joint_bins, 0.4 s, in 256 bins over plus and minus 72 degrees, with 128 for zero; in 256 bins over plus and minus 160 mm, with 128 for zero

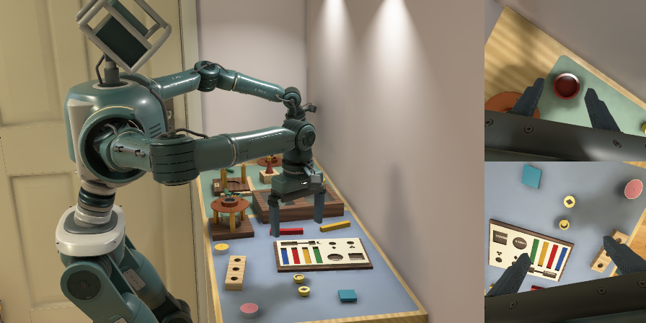R joints 117 67 -117 103 -80 87 97, 437 -359 1006, -1 1 -100, -90 -44 0, 110. L joints 98 42 -122 54 -75 61 -150, 623 423 906, 21 7 -97, 36 -93 1, 62. Torso joints 398. Base. Camera 182 -1576 1594, 10 94 -33, 99 -12 -3

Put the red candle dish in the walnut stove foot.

128 128 128 128 128 128 128 255 125 126 128 127 127 125 130 145 128 128 128 128
